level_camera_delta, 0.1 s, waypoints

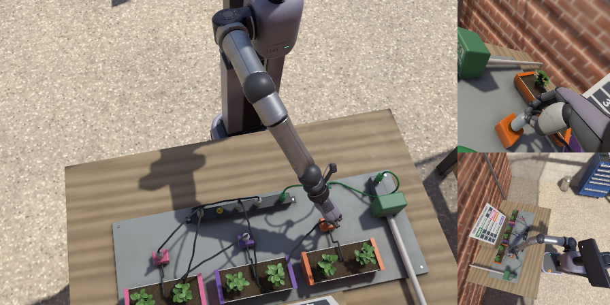R 324 1338 432, 19 98 1, 49 -9 -87, 0, tips 13 37 101, 20 43 102, 4 52 104, -9 34 51. Base. Camera 2263, 0 90 44, 100 0 0

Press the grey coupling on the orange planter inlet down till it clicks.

R500502500500500500500t502514493i499496499m500489496r500500499 B500500500
